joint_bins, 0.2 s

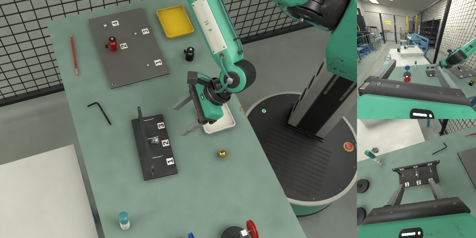R joints -32 119 19 134 59 -77 -60, 481 -437 148, 40 -47 -79, -77 -63 -1, 70. L joints 79 46 -68 131 41 -31 -137, 521 -8 362, 50 -86 -7, -87 -49 -10, 110. Torso joints 566. Camera 965 -289 1086, -45 -15 -88, -42 90 7

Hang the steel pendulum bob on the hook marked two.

done
